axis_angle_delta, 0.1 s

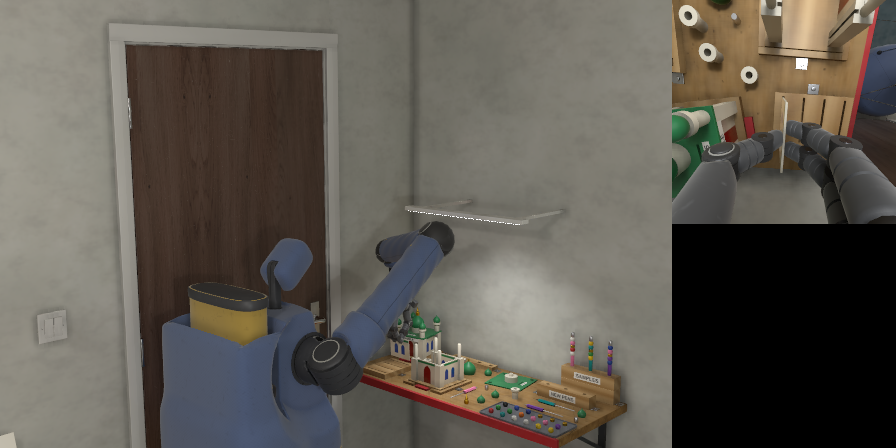R 788 125 120, -1 -1 -100, -100 4 1, 0, tips 0 -11 176, 15 9 178, -15 9 178. Base. Camera -1581 -1869 1049, 71 69 -16, 70 -72 -1

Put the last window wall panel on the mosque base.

position: -0.3 -1.4 0.9; rotation: 0.01 0.09 1.00 8.5; thumb: 0.0 1.2 -0.5; index: 0.0 -0.9 -0.4; middle: 0.0 -1.0 -0.4
base: 0.0 0.0 0.0
